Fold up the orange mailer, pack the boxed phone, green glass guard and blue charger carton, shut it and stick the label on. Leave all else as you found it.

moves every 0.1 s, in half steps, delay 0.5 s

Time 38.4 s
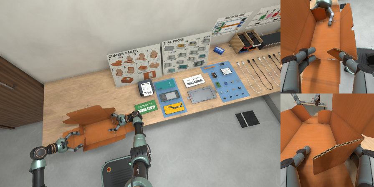C567 R433769303407534488482485597087t500447646i512551647m488551647e496703246 L386748269558573536534519408060t500539646i512462647m488462647e370711171

hold
hold
hold
L474510485515492517500t500508501i500491500m500491500
L451518468532482535500t500517501i500483500m500483500
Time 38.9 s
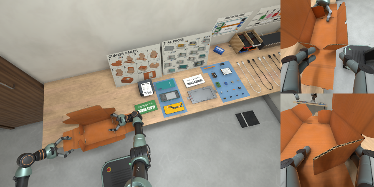C567 R433769303407534488482484597087t500447645i512552646m488551647e496703246 L376745262558573536534519408060t500539645i512462647m488462647e351704162

L445518457537478540500t500521500i500477500m500477500
L447518457537480538500t500516500
Rt500501501 L451522460537480538500t500511499
L454528462537480540500
Rt500500501 L462546474528482532500
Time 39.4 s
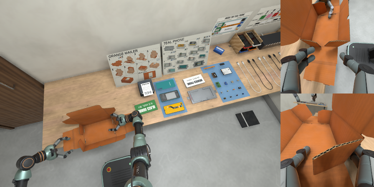C567 R433769303407534488482485597087t500447645i512551646m488551647e496703246 L370747259546575548536534413075t500547646i512455647m488454647e347699152

L473562495518488520500t500500499i500499500
L480566517510494510500t500499500
L487556536503498505500
L486534548
L486510552
